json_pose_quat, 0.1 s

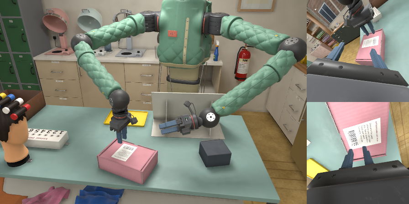R 878 -107 1007, 0 -1 -100, 99 -15 0, 28. L 865 89 1092, 37 -90 -22, -65 -8 -75, 79. Base. Camera 1652 298 1638, -85 -27 -45, -30 95 0
{"right": {"position": [0.878, -0.107, 1.007], "rotation": [0.005, 0.758, 0.652, -0.002], "gripper": 0.028}, "left": {"position": [0.865, 0.089, 1.092], "rotation": [0.093, 0.400, -0.672, 0.616], "gripper": 0.079}, "base": [0.000, 0.000, 0.000]}

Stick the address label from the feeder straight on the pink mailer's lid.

{"right": {"position": [0.865, -0.152, 1.036], "rotation": [0.004, 0.758, 0.652, -0.004], "gripper": 0.066}, "left": {"position": [0.869, 0.102, 1.111], "rotation": [0.091, 0.400, -0.674, 0.614], "gripper": 0.090}}
